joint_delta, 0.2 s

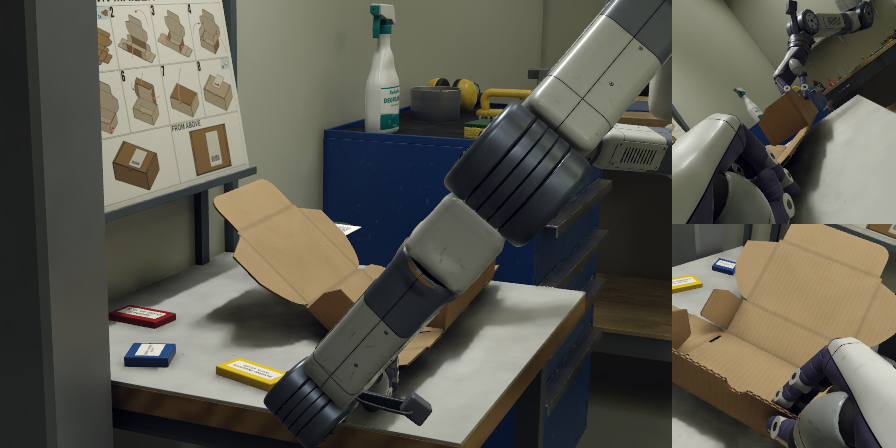R joints 1 38 -47 128 8 -54 58, 370 -47 91, 0 41 -91, 98 19 9, 0, tips 15 40 124, 20 52 126, 4 52 125, -13 49 121, -28 50 109. L joints 28 54 -77 61 -8 78 40, 377 260 13, 5 -74 -67, -5 67 -74, 0, tips 21 -44 80, 18 -48 124, 6 -43 74, -10 -41 66, -22 -39 59. Torso joints 802. Base. Camera -64 1410 477, 40 -89 -22, -91 -41 1

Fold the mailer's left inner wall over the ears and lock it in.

R499500500499498500500501t498527487i499478490m500499499r502493496l500500500 L498500506513509504502500t500501500i500502499m500500500l500500500 B500500500
